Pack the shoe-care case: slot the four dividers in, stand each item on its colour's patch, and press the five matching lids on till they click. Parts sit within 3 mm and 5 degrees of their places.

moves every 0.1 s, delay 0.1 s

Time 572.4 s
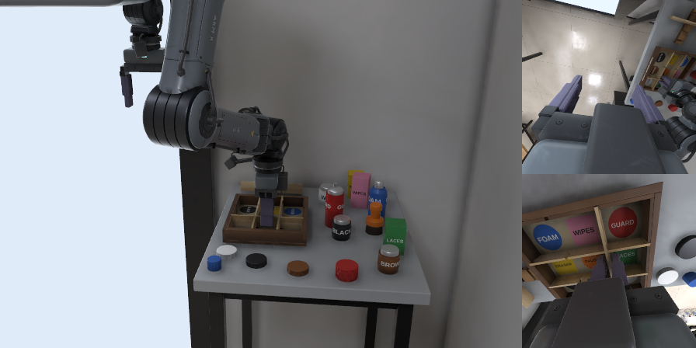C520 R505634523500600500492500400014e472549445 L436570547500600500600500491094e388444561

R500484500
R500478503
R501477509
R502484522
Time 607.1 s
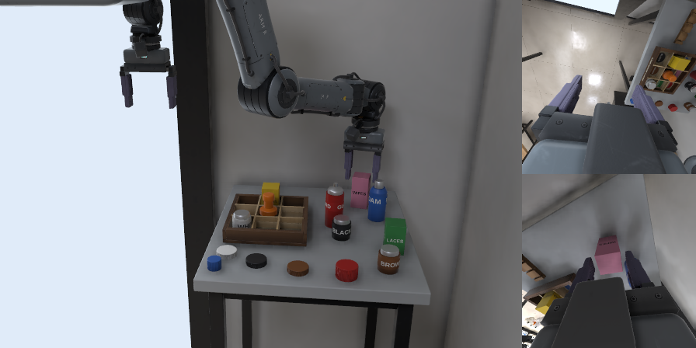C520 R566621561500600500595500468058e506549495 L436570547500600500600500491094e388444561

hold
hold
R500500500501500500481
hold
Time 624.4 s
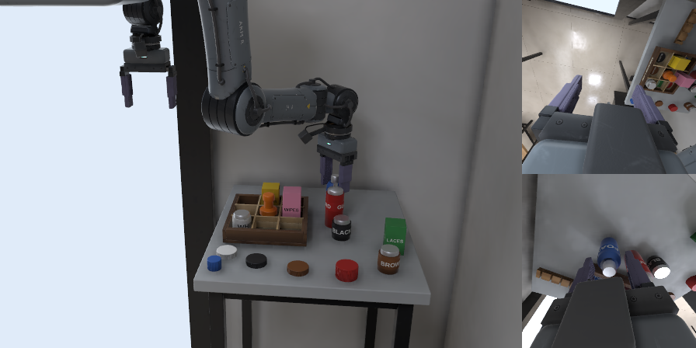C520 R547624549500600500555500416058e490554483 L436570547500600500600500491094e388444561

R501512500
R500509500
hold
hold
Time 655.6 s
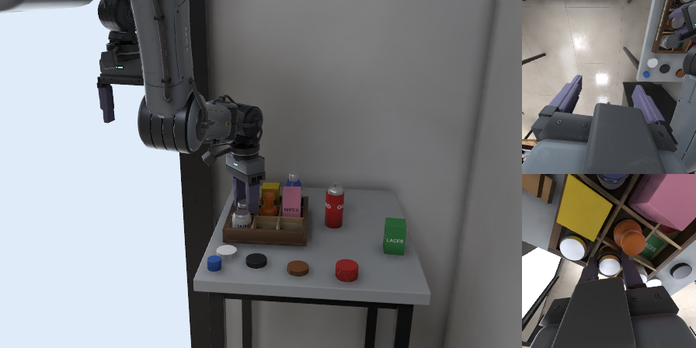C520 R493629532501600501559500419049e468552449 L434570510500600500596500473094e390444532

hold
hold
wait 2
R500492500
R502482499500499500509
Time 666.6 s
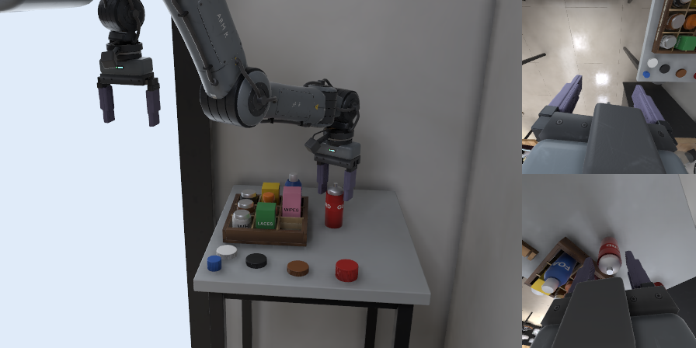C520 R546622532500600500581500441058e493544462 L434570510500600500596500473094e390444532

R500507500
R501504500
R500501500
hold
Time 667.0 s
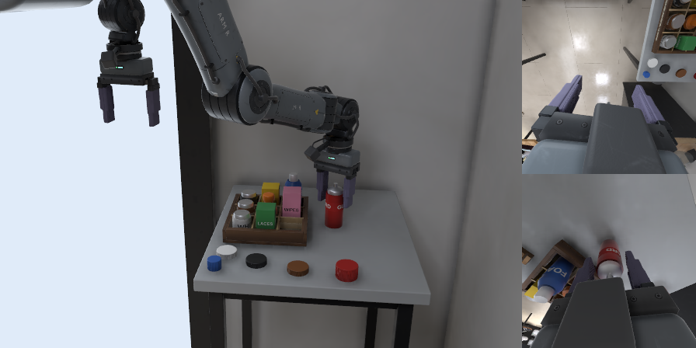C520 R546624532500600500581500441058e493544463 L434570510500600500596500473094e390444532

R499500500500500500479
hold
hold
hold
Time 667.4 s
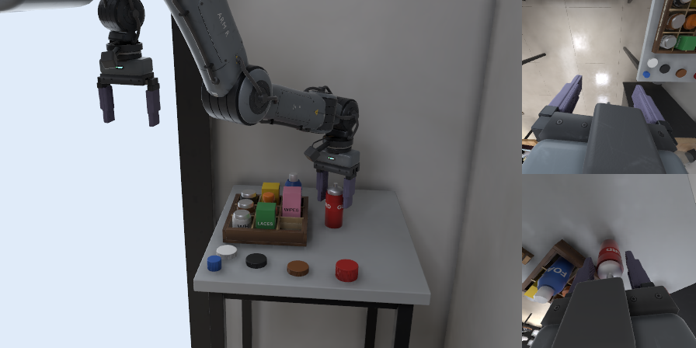C520 R545624532500600500581500441058e493544463 L434570510500600500596500473094e390444532

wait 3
R500500500500500500494
hold
hold
R499493497499501500500
R497485494499502500500
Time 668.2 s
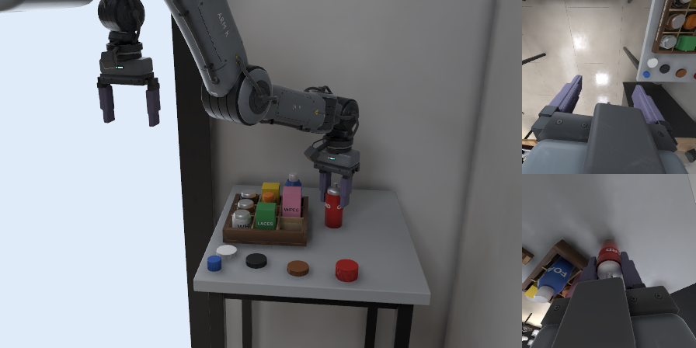C520 R545624532500600500581500441042e493544462 L434570510500600500596500473094e390444532

R491480486500506500500
R485479478500510500500
R480481474500512500500
R477483477500513500500
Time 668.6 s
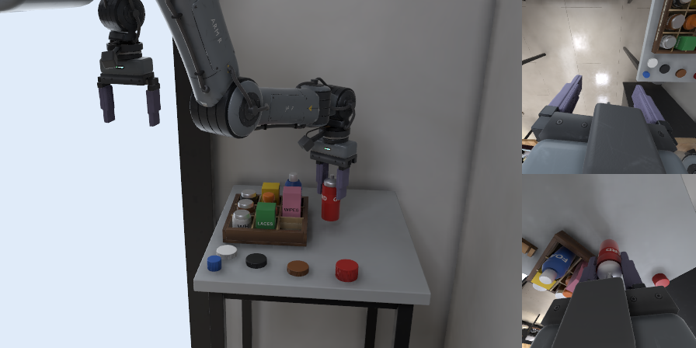C520 R539614523500600500572500430042e486550451 L434570510500600500596500473094e389444532

R472488480500514500500
R467493483500515501500
R465497488500515501500
R468500493499513500500
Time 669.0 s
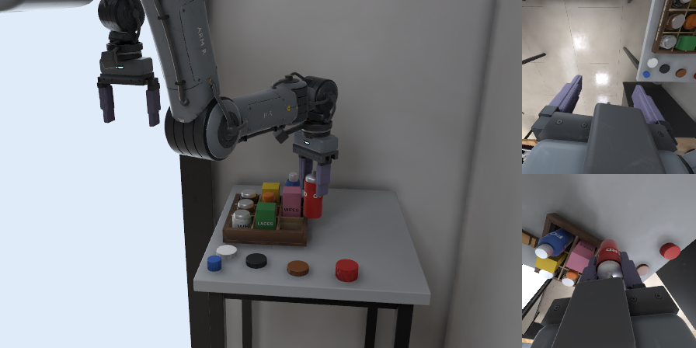C520 R527611516500600501557500418042e478554439 L434570510500600500596500473094e389444532

R478504497499508500500
R488507499500505500500
R495506500
R498502500
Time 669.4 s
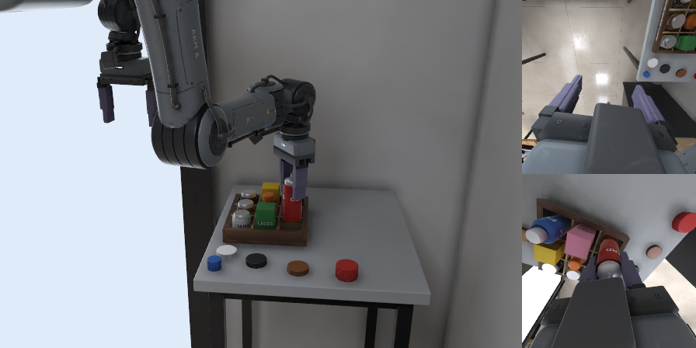C520 R519613514500600500547500412042e476554436 L434570510500600500596500473094e390444532

hold
hold
hold
R501510500
R501519500501500500500
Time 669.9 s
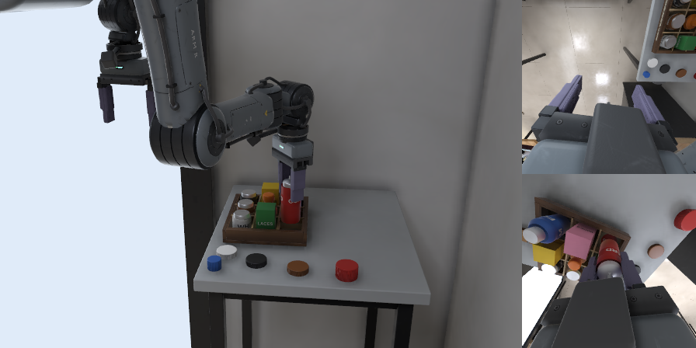C520 R519613514500600500547500412042e476554437 L434570510500600500596500473094e390444532

R500519500
R500514500
R501509500
R501505500
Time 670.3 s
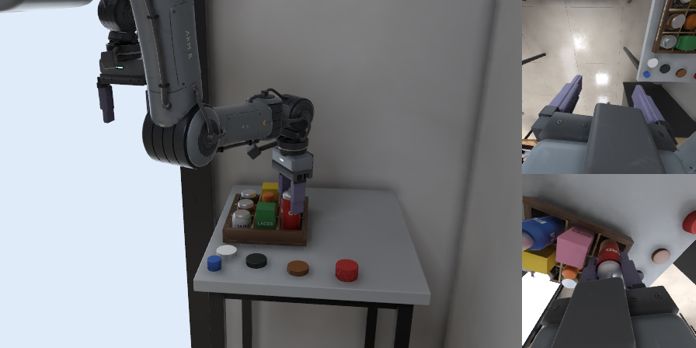C520 R519621514500600501547501412042e473554438 L434570510500600500596500473094e390444532

R500503500
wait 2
R500501500500500500510
R500501500500500500507
hold
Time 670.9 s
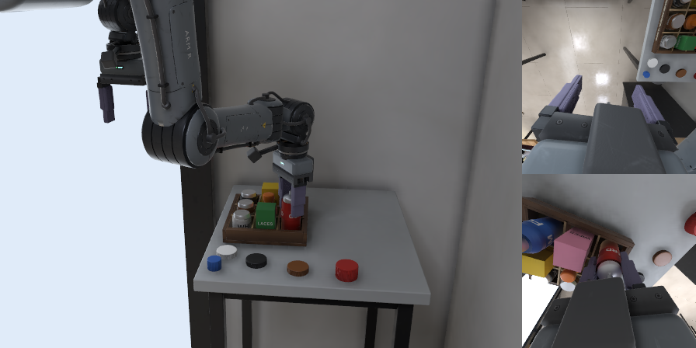C520 R519622514500600501547500412042e473554439 L434570510500600500596500473094e390444532

hold
hold
hold
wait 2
R500491500
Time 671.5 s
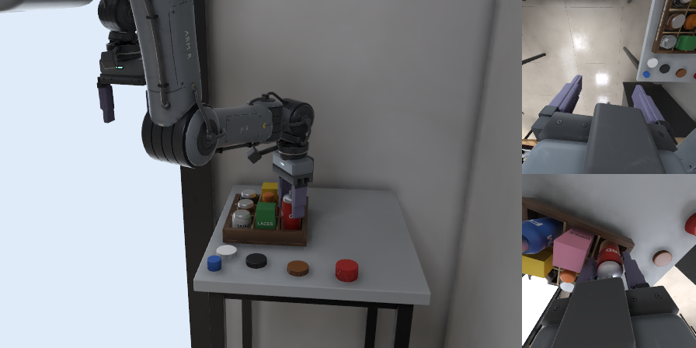C520 R519622514500600501547500412049e473554439 L434570510500600500596500473094e390444532

R499482500500500500511
R496476498500499500500
R490475494500498500500
R479485488500495500500
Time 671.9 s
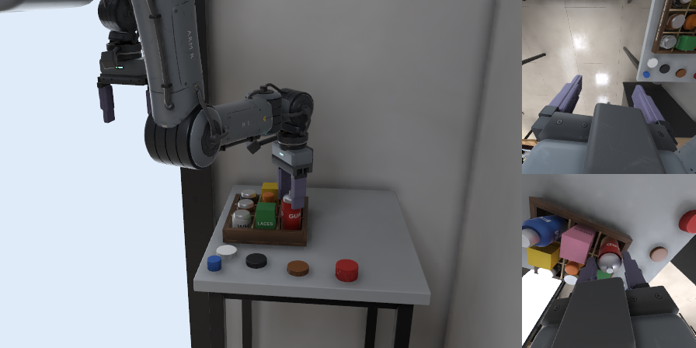C520 R518614514500600501548501412049e475554434 L434570510500600500596500473094e390444532

R469499483499493500500
R459512478499492501500
R455520476500491501500
R456527476500491500500
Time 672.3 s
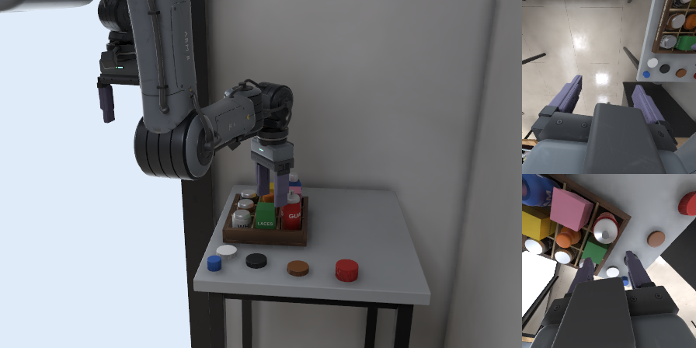C520 R503615506500600500557500418060e469555421 L434570510500600500596500473094e389444532

R461531478500491500500
R468530483500493500500
R476526487500495500500e483497493
R485520492500497500500
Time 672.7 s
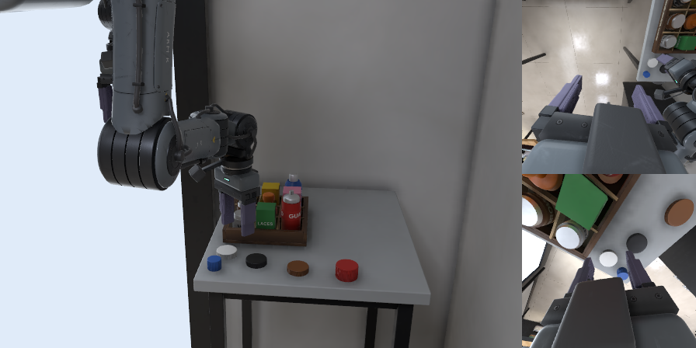C520 R487628496500600500566500425060e461553413 L434570510500600500596500473094e390444532

R492515497
R498508499500499500500
hold
hold
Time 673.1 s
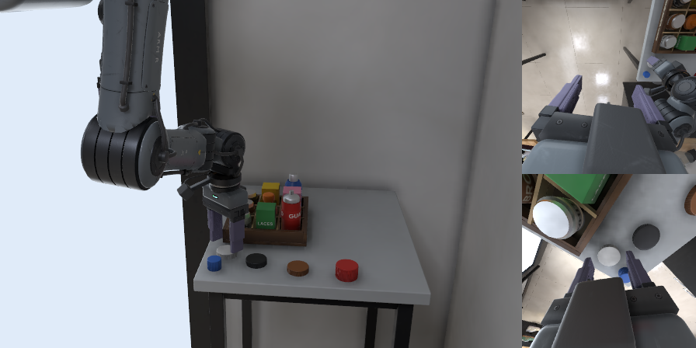C520 R484633495500600500568500427060e459553413 L434570510500600500596500473094e390444532

hold
hold
R501507500
R501513500500501500500
R500512500
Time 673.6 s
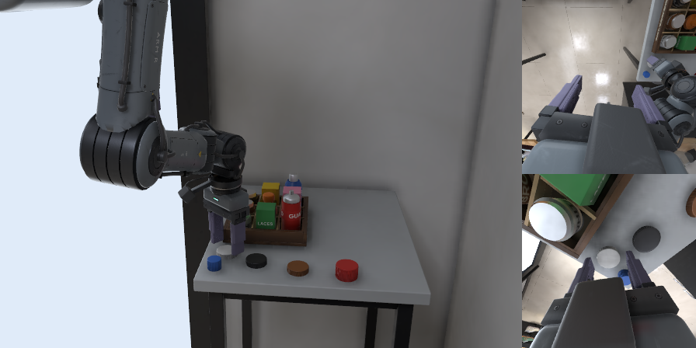C520 R484636495500600500568500427060e457553415 L434570510500600500596500473094e390444532

R500508500
R500504500
hold
hold
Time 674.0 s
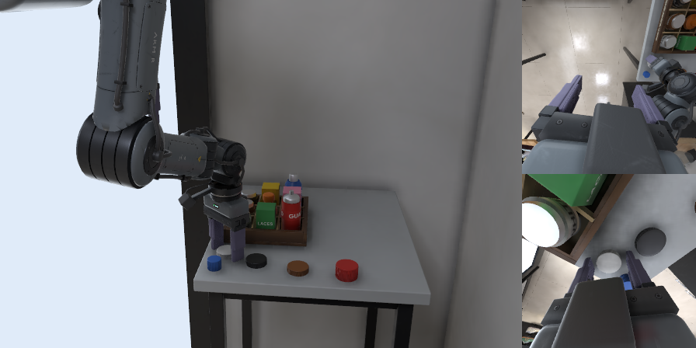C520 R484638495500600500568500426060e457553416 L434570510500600500596500473094e390444532

R500500500500500500480
hold
hold
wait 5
R500492501500500500496
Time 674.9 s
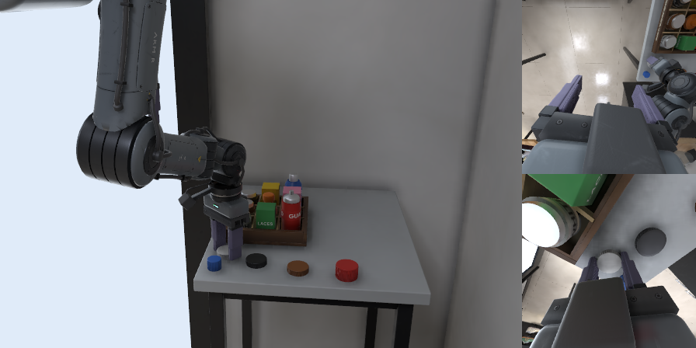C520 R484638495500600500568500426043e457553416 L434570510500600500596500473094e390444532

R501483503500501500500
R504473509500504500500
R506465516500508501500
R509466527500512501500
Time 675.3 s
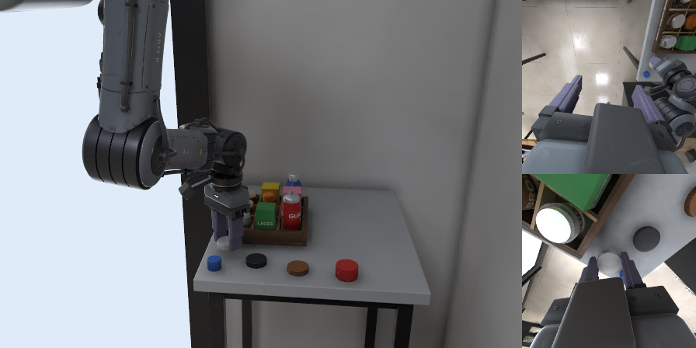C520 R485629498500600500564500423043e462554416 L434570510500600500596500473094e390444532

R511474535499515500500
R512486536499515500500
R511496532500514500500
R506504522501510500500
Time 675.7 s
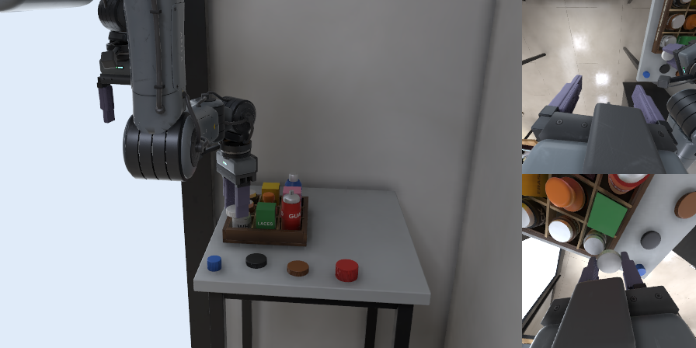C520 R490619512500600500546500411043e469555430 L434570510500600500596500473094e390444532

R503508512500505500500
R502506504500502500500
hold
hold
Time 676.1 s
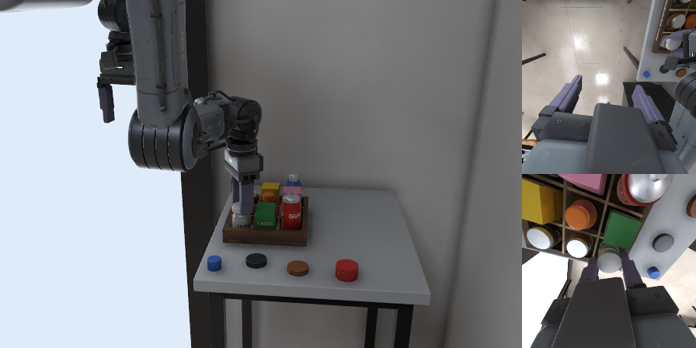C520 R491622517500600500539500408043e468554434 L434570510500600500596500473094e390444532

hold
hold
R500504500500500499500
R500508500
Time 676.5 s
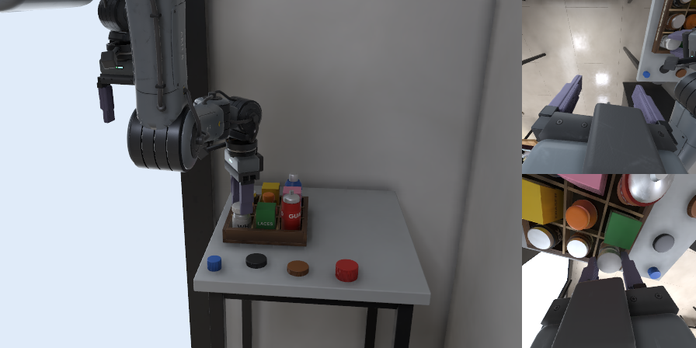C520 R491622517500600500539500408043e468554434 L434570510500600500596500473094e390444532

R499508500499500499500
R500506500
R501504500
R500503500
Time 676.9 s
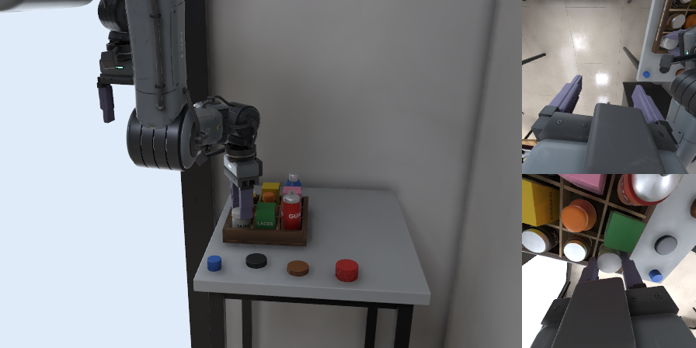C520 R491625517501600499539499408043e467554435 L434570510500600500596500473094e390444532

hold
hold
R500502500500500500510
R500502500500500500507
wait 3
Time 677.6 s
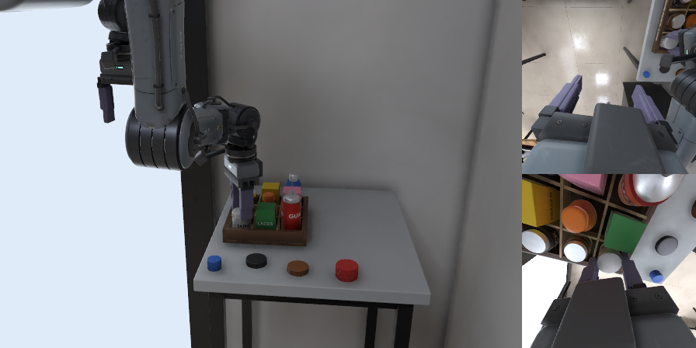C520 R491625517501600499539499408049e467554435 L434570510500600500596500473094e390444532

hold
R500497500
R500493500
R500492499
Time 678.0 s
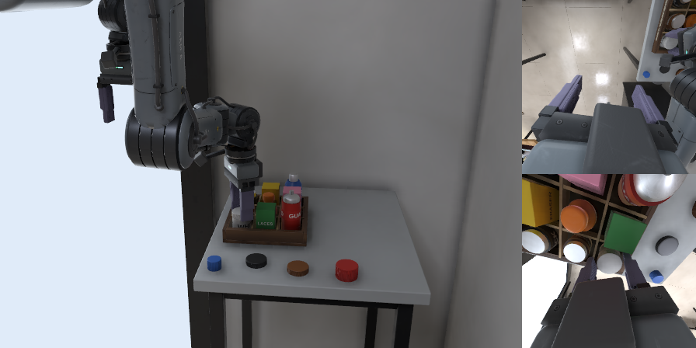C520 R491625517501600499539499408050e467554435 L434570510500600500596500473094e390444532

R500492500
R500494500
R500498500
hold
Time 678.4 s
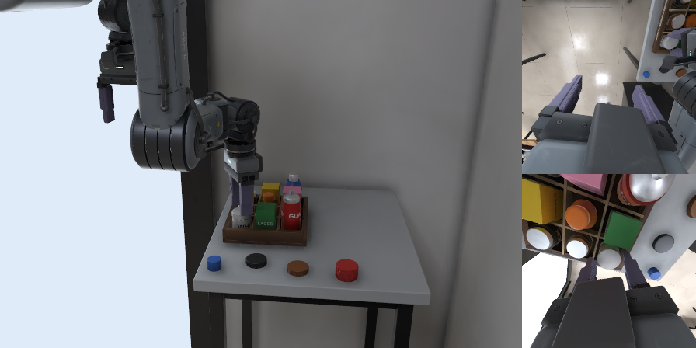C520 R491622517501600499539499408050e469555434 L434570510500600500596500473094e390444532

R500500500500500500468
R500500500
hold
hold
hold
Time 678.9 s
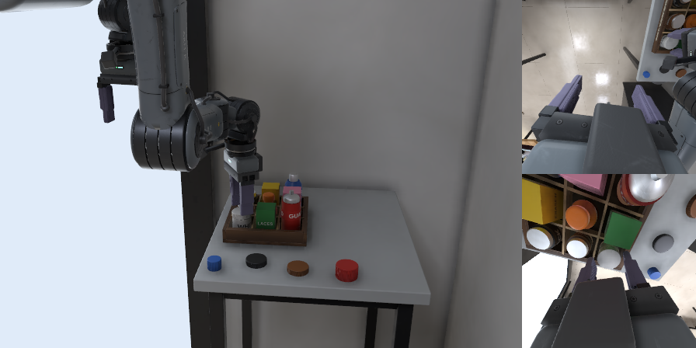C520 R491622517501600499539499408038e469555434 L434570510500600500596500473094e390444532

hold
hold
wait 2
R500502500
R500503500
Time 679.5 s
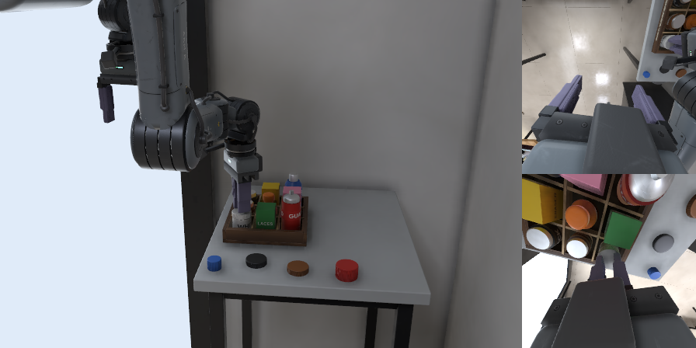C520 R491622517501600499539499408018e468555434 L434570510500600500596500473094e390444532

R500503500
R500503500
hold
hold
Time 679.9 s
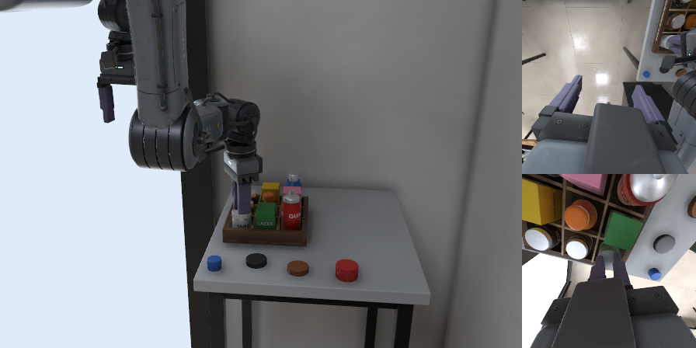C520 R491623517501600499539499408018e468554434 L434570510500600500596500473094e390444532

R499506498
R499510496
R498514494
R498517492
R498517492
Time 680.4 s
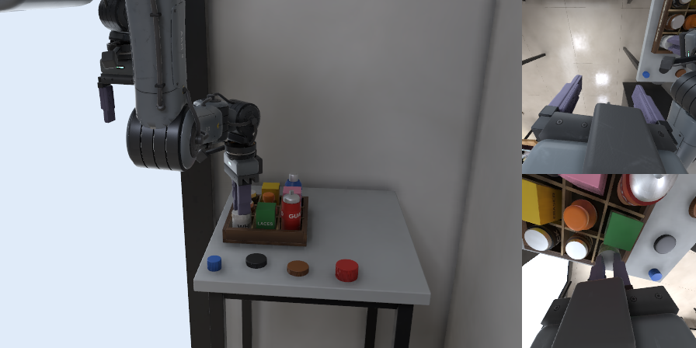C520 R491623517501600500539500408018e467554434 L435570510500600500596500473094e390444532

R498516493
R498512494
R499508496
R499505498
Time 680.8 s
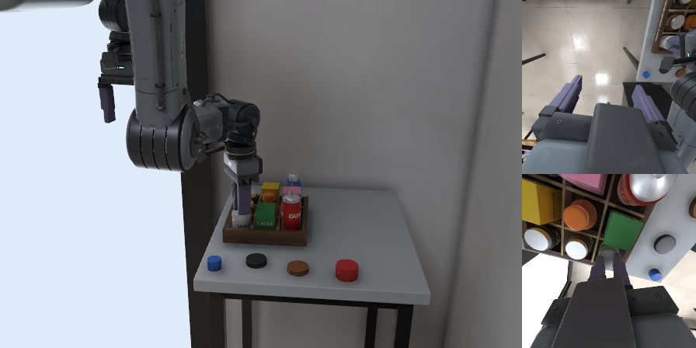C520 R491623517501600500539500408018e467555434 L434570510500600500596500473094e390444532

R500502499
hold
hold
R500502499
hold
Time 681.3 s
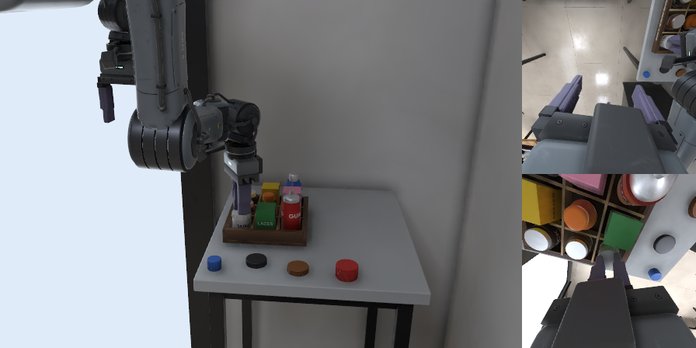C520 R491623517501600500539499408018e468555434 L434570510500600500596500473094e389444532

R500500499
R501493496
R502485491500499500540
R506486479500497500540
R510494467500496501540
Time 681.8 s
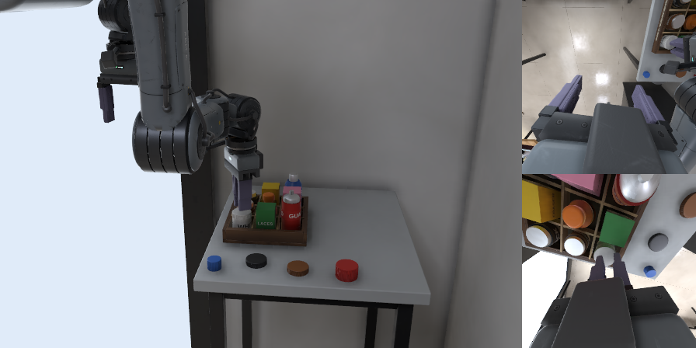C520 R493618512501600500541499409018e471555428 L434570510500600500596500473094e389444532

R512508455500495501540
R513520451500495500538
R512526456500495500500
R510526466500496500500
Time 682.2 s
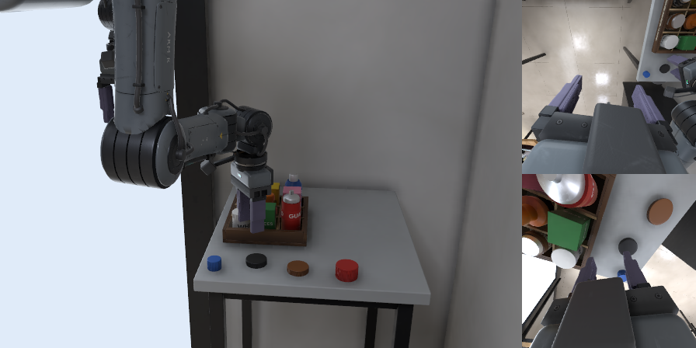C520 R498625493500600500548500412060e460553415 L434570509500600500596500473094e389444532

R506523478500497500500
R503517488
R501509496
hold
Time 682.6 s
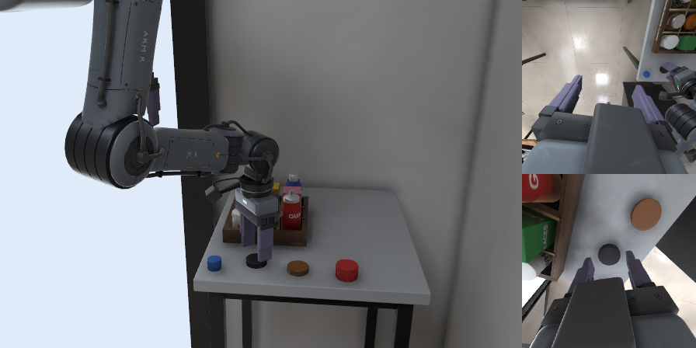C520 R500633486500600500551500414060e453552415 L434570510500600500596500473094e390444532

hold
hold
hold
R501507501
R501514501
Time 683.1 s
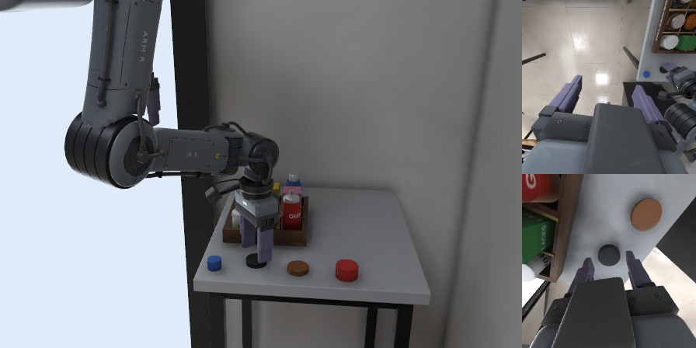C520 R500634486500600500550500414060e453552416 L434570510500600500596500473094e390444532

R500514501
R500509500
R500504500
hold
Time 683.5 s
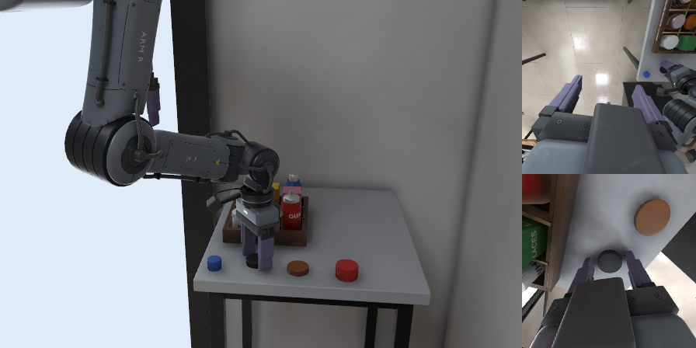C520 R500638486500600500550500414060e452552418 L434570510500600500596500473094e390444532

hold
R500500500500500500480
hold
hold
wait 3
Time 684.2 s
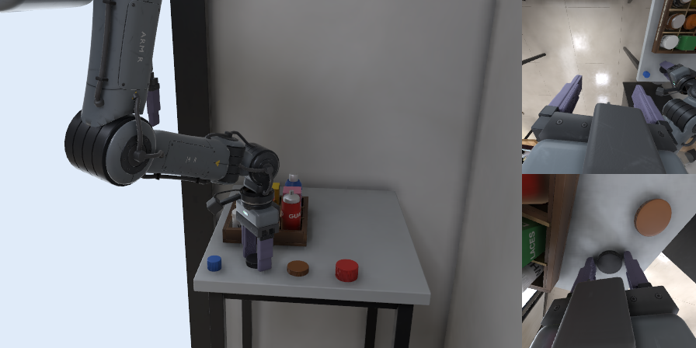C520 R500638486500600500550500414043e452552418 L434570510500600500596500473094e390444532

hold
hold
R500500500500500500496
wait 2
R500491502
R500481506
R499470515500501500500
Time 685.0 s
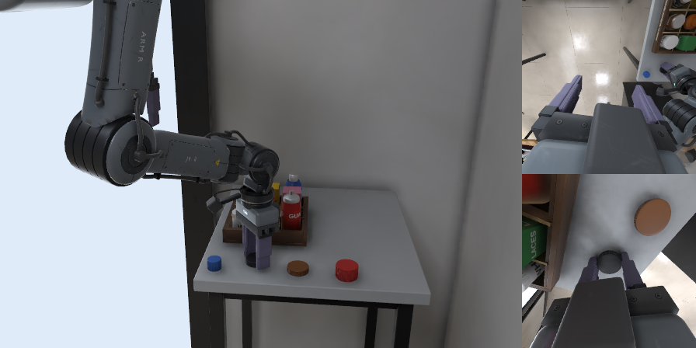C520 R500636487500600500550500414043e454553417 L434570510500600500596500473094e390444532

R498463525500502500500
R497460532500502500500
R497464536500503500500
R496477543500503501500
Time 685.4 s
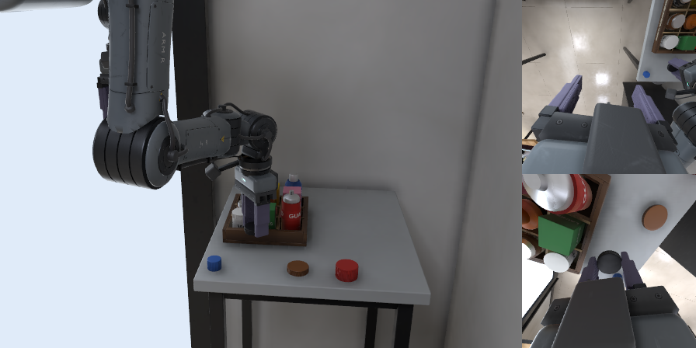C520 R499619499501600500548500412043e468554419 L434570510500600500596500473094e390444532

R495489551500503501500
R494495556500504500500
R494497558500504500500
R494499558500503500500
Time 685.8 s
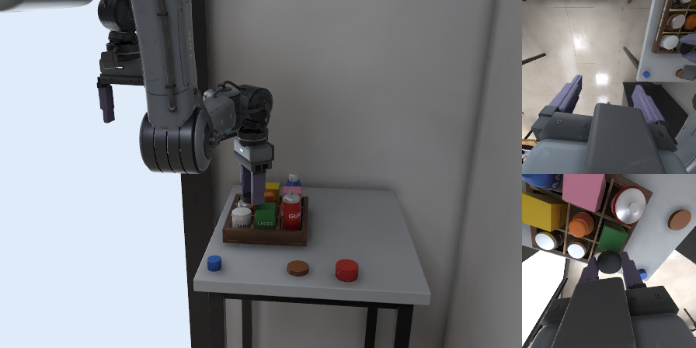C520 R496615524500600499542499409043e474554441 L434570510500600500596500473094e390444532

R495502557501503500500
R496509547501503500500
R496515535500502500500
R497516520500502500500
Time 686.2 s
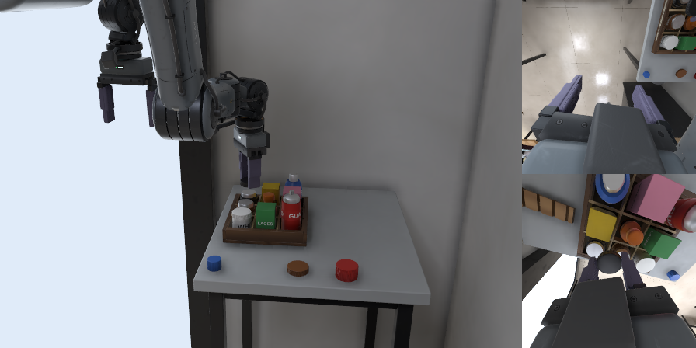C520 R494617544500600499539499408043e471547463 L434570510500600500596500473094e390444532

R499514509501501500500
R500509502
hold
hold
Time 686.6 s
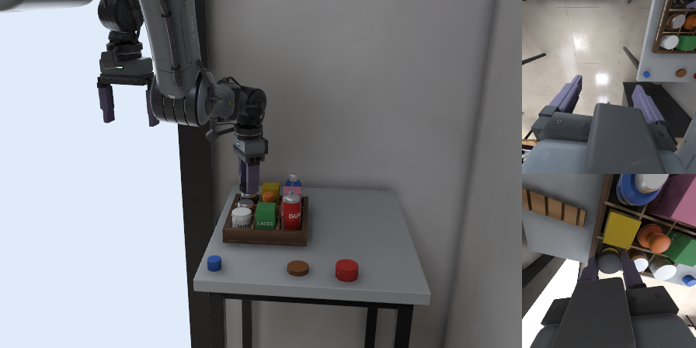C520 R494622548500600500538500407043e470545466 L434570510500600500596500473094e390444532

hold
hold
R500504499
R500508499501500501500
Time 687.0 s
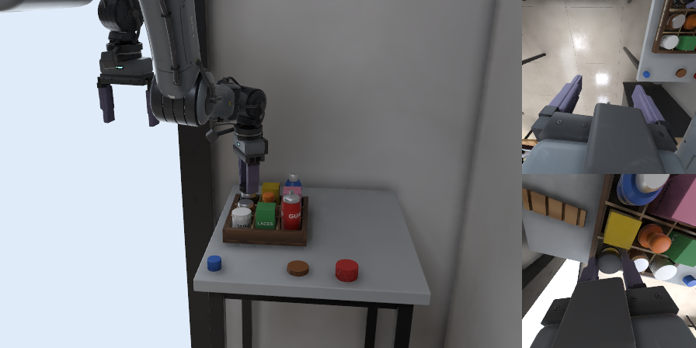C520 R494623548500600500538500407043e470545466 L434570510500600500596500473094e390444532

R500508499
R500505499
R501504500
R500503500
